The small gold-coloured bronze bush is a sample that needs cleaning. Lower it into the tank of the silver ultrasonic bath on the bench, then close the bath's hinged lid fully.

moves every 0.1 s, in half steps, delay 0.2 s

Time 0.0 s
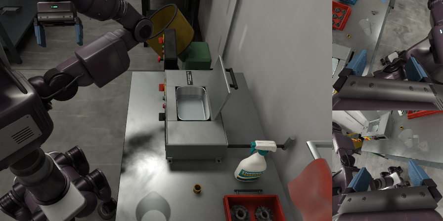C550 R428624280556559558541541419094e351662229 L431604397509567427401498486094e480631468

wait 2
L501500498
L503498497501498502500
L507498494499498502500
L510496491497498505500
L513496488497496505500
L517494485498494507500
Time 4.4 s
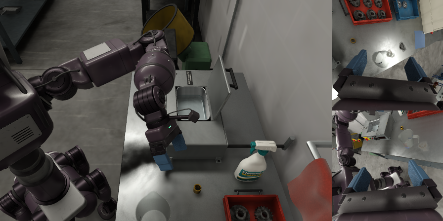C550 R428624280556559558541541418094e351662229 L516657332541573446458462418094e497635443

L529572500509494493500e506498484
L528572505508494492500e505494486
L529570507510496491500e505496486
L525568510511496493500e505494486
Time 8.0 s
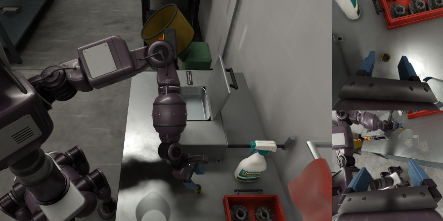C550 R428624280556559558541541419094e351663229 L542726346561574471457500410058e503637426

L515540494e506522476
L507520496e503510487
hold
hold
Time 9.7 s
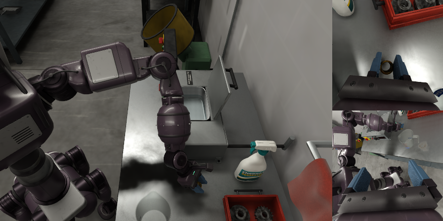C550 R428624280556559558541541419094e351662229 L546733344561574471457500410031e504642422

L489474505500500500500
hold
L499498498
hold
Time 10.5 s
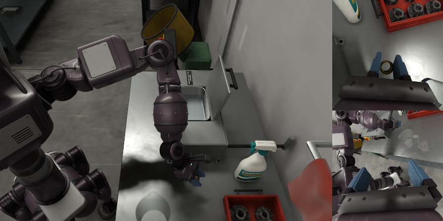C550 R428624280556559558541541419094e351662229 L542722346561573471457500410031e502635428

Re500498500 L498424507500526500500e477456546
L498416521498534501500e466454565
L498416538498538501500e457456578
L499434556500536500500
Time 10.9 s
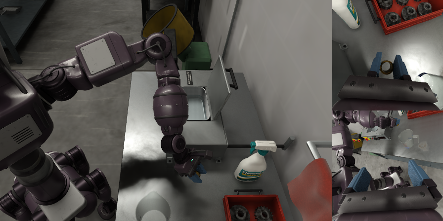C550 R428624280556559558541541419094e351662229 L542713346558574465447501415031e500630433

L499452565500534500500
L500470568500530500500
L500480568500528500500
L501490570500524500500
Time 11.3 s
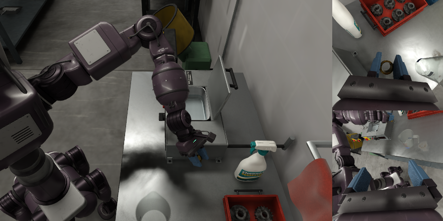C550 R428624280556559558541541419094e351662229 L542699356547574452428500430031e491623449

L501498570500522500500
L501500572500522500500
L501500572500522500500
L501500572500522500500
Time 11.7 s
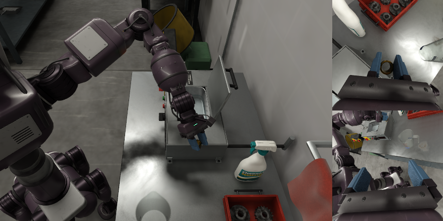C550 R428624280556559558541541419094e351662229 L542696370538574444417500444031e482624462

L502500574499524498500
L500502583499526498500
L500500591500528500500
L500500599500530500500
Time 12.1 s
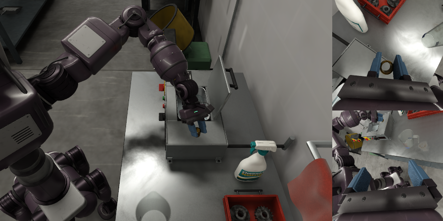C550 R428624280556559558541541419094e351662229 L542696383530574440411500455031e475626471

L501500608500534500500
L500508614499534498500e476504519
L500518614499534498500e489496507
L502548599502530499500e513486486
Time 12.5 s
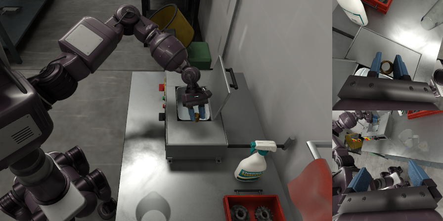C550 R428624280556559558541541419094e351662229 L542696405516574434403500476031e467629478

L502576574502524499500e539486467
L503600543502514499500e557490451
L503608518
L501598504
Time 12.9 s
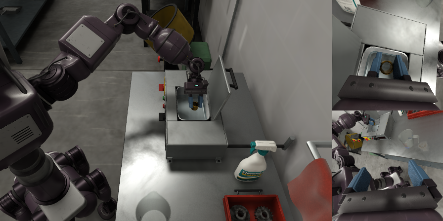C550 R428624280556559558541541419094e351662229 L542704425503573432400500496031e469627477

L501586502e547522460
L502562501
L501546502
L499528498
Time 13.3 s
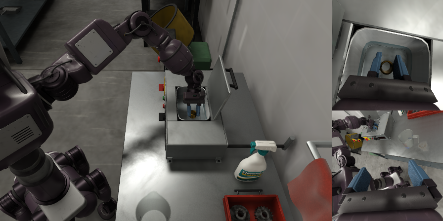C550 R428624280556559558541541419094e351662229 L542722427501573432400500499031e480629467

L500516500
hold
L500506500
hold
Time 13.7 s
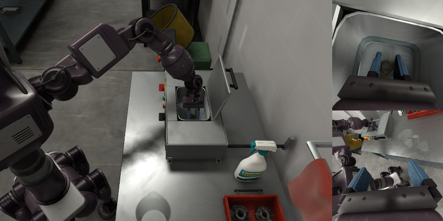C550 R428624280556559558541541418094e351662229 L542730427501573432400500499031e484632464

hold
hold
L502500499
hold
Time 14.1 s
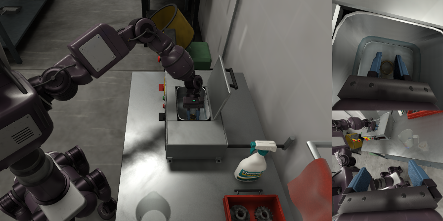C550 R428624280556559558541541419094e351663229 L543730427501573432400500499031e484632464

hold
hold
hold
L498502501500500500510
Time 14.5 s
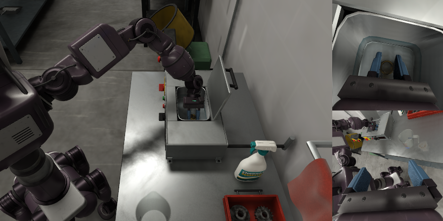C550 R428624280556559558541541419094e351663229 L543730427501573432400500499031e484632464

hold
hold
hold
hold
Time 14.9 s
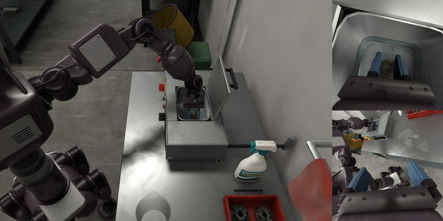C550 R428624280556559558541541419094e351662229 L543730427501573432400500499031e484632464

hold
L500492500500500500504
L500478500
L498454501
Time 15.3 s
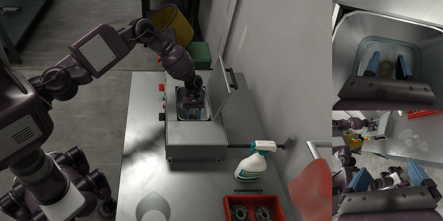C550 R428624280556559558541541419094e351662229 L543730427501573432400500499041e484632464

L498428501
L499406502502500499500
L501392504505500496500
L502386506511498495497
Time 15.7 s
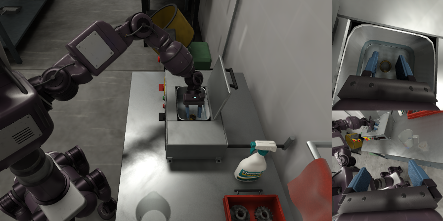C550 R428624280556559558541541419094e351662229 L542724427501573432400500498045e479629468

L502384508516498491500
L505386511522496488500
L508388514527496486500
L509392518531494483495
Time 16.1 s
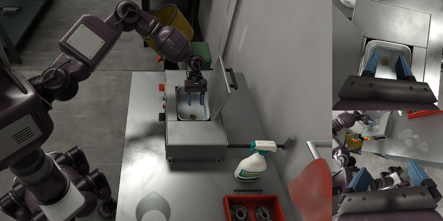C550 R428624280556559558541541419094e351662229 L543700428505578438400504497042e467623477

L509398518535494482500
L515402519535494482500
L524408518537494484500
L541414522537494484495
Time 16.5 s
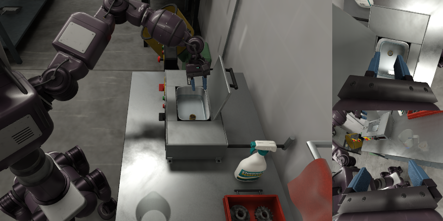C550 R428624280556559558541541419094e351662229 L545678431516588455401516496037e457617480

L560422523538494487500
L582438521535494490500
L601462520530494496500
L609486518525494499497
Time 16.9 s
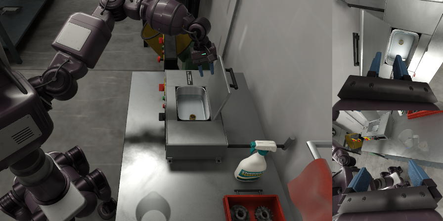C550 R428624280556559558541541419094e351662229 L552660436528594480404528498032e459614478

L601506514518494503500
L579520507511496503500
L549526503507498502500
L523522502
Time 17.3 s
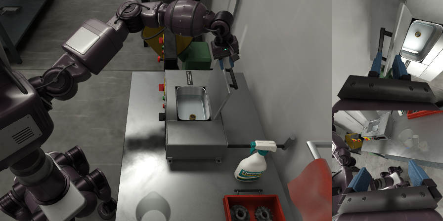C550 R428624280556559558541541419094e351662229 L572655439529596497404529498029e477621467

L508512500
hold
hold
hold
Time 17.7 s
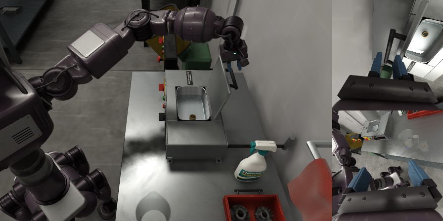C550 R428624280556559558541541418094e351662229 L579659440527596501404527498029e483625462

L504510501501500504500
L506522500501502512500
L512538497500502521500
L513548496499502525500
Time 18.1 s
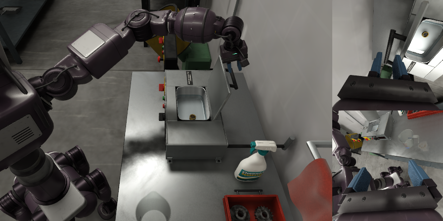C550 R428624280556559558541541419094e351662229 L579659440528596501404528498029e483626462

L513556496500500521500
L510556499500500515492
L506550500
L504538501
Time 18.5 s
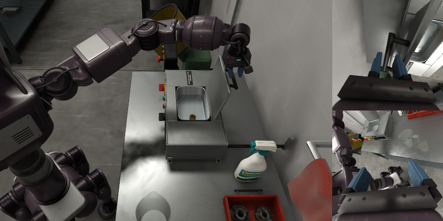C550 R428624280556559558541541419094e351662229 L581669440512599500401512499029e490632454

L502522499
hold
hold
L500500500500500500492
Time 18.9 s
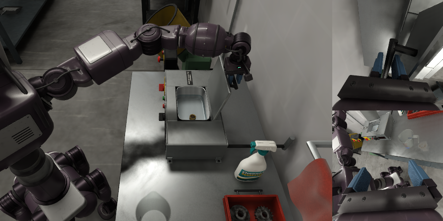C550 R428624280556559558541541419094e351662229 L582677440509600500400509499020e492635452

hold
L500500500
L490496501501500498500
L473490501501500496500
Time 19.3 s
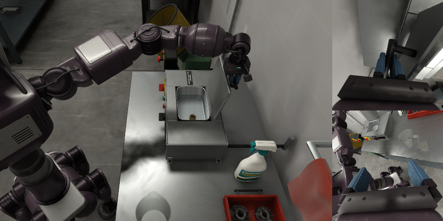C550 R428624280556559558541541419094e351662229 L582677440509600500400509499015e492635453

L448484500500500492500
L428482501501500487500
L409488500500500485500
L398498499500500484500e401428569
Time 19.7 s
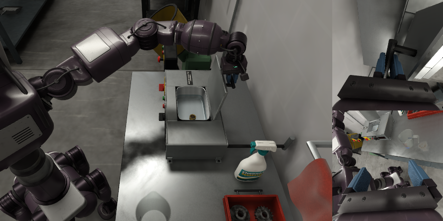C550 R428624280556559558541541419094e351662229 L577675439513599500401513499015e487630459

L394512498500500484500
L394526500500500484500
L398542499500500484500
L404552499500498484500
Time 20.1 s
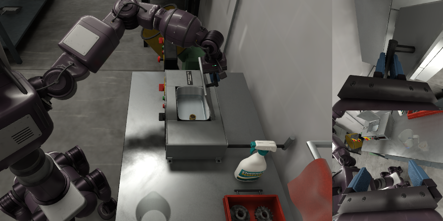C550 R428624280556559558541541419094e351663229 L559674439525597501403525499015e468616473

L415564499500498484500
L425572500502498483500
L442570501500500477507
L459562501499498473500e484490502
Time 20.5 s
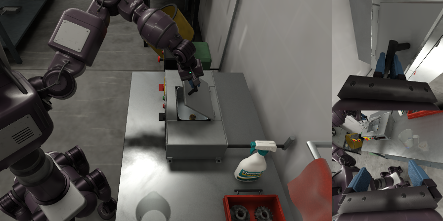C550 R428624280556559558541541419094e351663229 L540683439536593501407536499016e452607478

L475548501499498473500
L484536500499498473500
L490524501499500480500
L494516502500498485500
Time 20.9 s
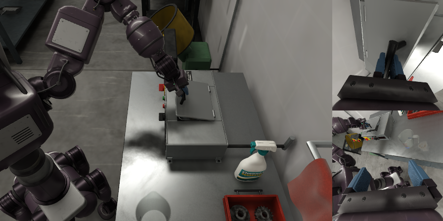C550 R428624280556559558541541419094e351662229 L530695439552586502414552499016e449604478

L498508501500498492500
L498506501498498494500
hold
L498504501499500496500
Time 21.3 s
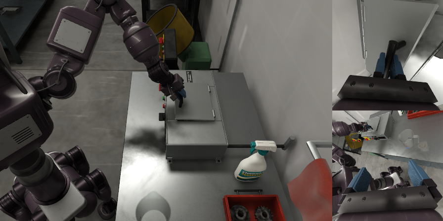C550 R428624280556559558541541419094e351662229 L529700439561579502421561500015e449607480

hold
L498504501499498496500
hold
L500504500499498498500
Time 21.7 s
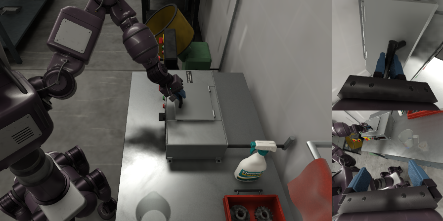C550 R428624280556559558541541419094e351662229 L528700439563578501422563500015e449607480

L500504500499500498500
L500504500499500496500
L500504500499498496500
L500504500499498496500
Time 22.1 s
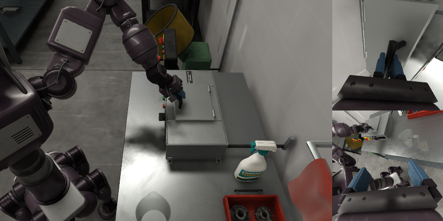C550 R428624280556559558541541419094e351662229 L528701439564577501423564500015e449608480

L500504500
L500504500499500496500
hold
hold
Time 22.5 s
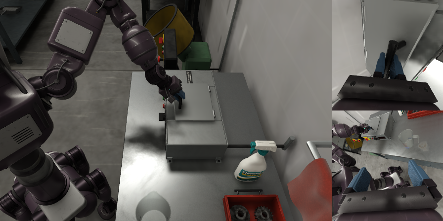C550 R428624280556559558541541419094e351662229 L528702439566575501425566500016e449609481

hold
L498502501499498502515
hold
hold
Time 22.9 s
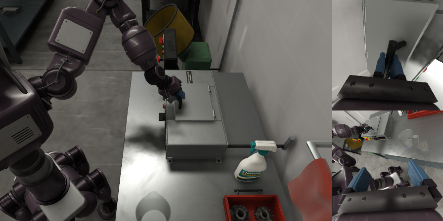C550 R428624280556559558541541419094e351662229 L528702439567574501426567500015e449609481

L496500501
hold
L498498501
L498498499
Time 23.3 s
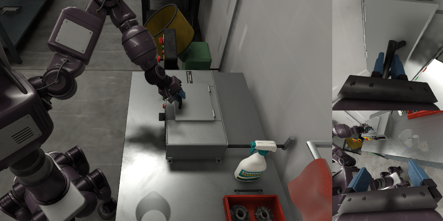C550 R428624280556559558541541419094e351662229 L528702439567574501426567500020e449609481

L496496499
L487488499
L481474499500500500504
L476452490
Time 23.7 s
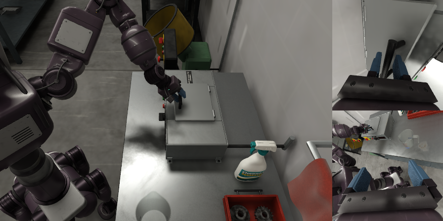C550 R428624280556559558541541419094e351662229 L527701439567575501425567499030e448609481

L480430481500500500512
L493414467
L507408459500500500517
L513414457
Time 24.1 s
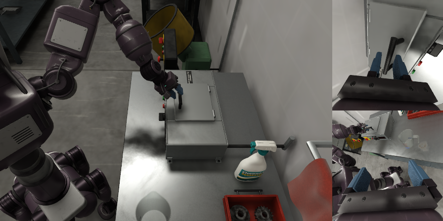C550 R428624280556559558541541419094e351662229 L523693437567575501425567499031e441604481

L513424463
L509442473
L505462482
L504484491
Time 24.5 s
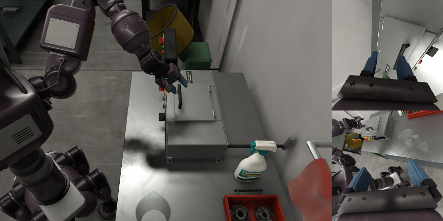C550 R428624280556559558541541419094e351662229 L525675429567575501425567499048e437599479

L503494497500500500503
hold
L500500500
hold
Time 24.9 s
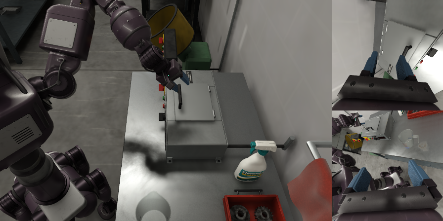C550 R428624280556559558541541419094e351662229 L526670426567575501425567499048e437598478

hold
hold
hold
hold
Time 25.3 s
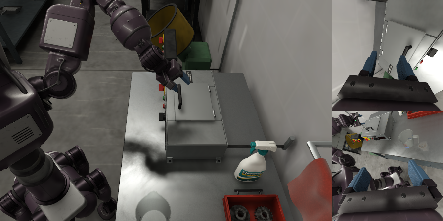C550 R428624280556559558541541419094e351662229 L526670426567575501425567499051e437598478

hold
hold
hold
hold
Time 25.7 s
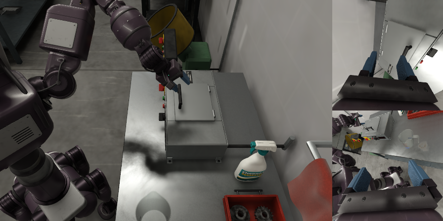C550 R428624280556559558541541419094e351662229 L526670426567575501425567499051e437598478

hold
hold
hold
hold
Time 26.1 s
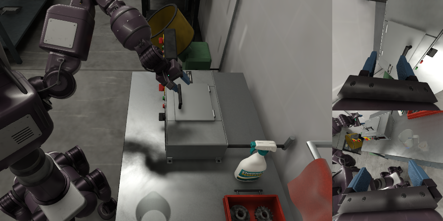C550 R428624280556559558541541419094e351662229 L526670426567575501425567499051e437598478

hold
hold
hold
hold
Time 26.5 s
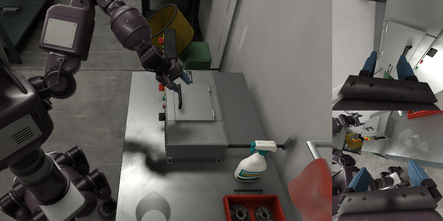C550 R428624280556559558541541419094e351662229 L526670426567575501425567499051e437598478

done
